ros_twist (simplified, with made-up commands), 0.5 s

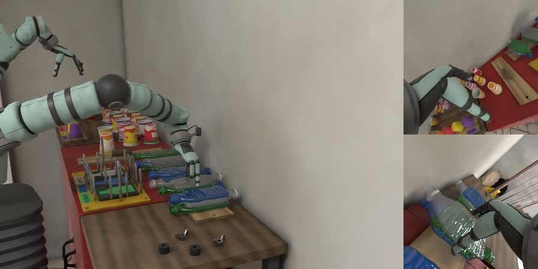R 571 -362 55, 0 0 -100, -18 -98 0, 54, tips 13 -7 104, 13 83 106, 5 36 62. L 398 250 341, 0 0 -100, -100 0 0, 81, tips 13 10 103, 18 -89 104, 3 -90 105. Base. Camera -54 -1397 506, 52 82 -25, 84 -54 -2

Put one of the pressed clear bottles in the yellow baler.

right_twist: {linear: {x: -0.001, y: 0.000, z: 0.020}, angular: {x: 0.00, y: 0.00, z: 0.00}}
right_gripper: {position: 0.036}
right_thumb: {thumb_x: 0.000, thumb_y: 0.010, thumb_z: 0.003}
right_index: {index_x: 0.000, index_y: -0.010, index_z: 0.004}
right_middle: {middle_x: 0.000, middle_y: 0.000, middle_z: -0.005}
left_twist: {linear: {x: 0.000, y: 0.000, z: 0.000}, angular: {x: 0.00, y: 0.00, z: 0.00}}
left_gripper: {position: 0.081}
left_thumb: {thumb_x: 0.000, thumb_y: 0.000, thumb_z: 0.000}
left_index: {index_x: 0.000, index_y: 0.000, index_z: 0.000}
left_middle: {middle_x: 0.000, middle_y: 0.000, middle_z: 0.000}
cmd_vel: {linear: {x: 0.000, y: 0.000}, angular: {z: 0.000}}
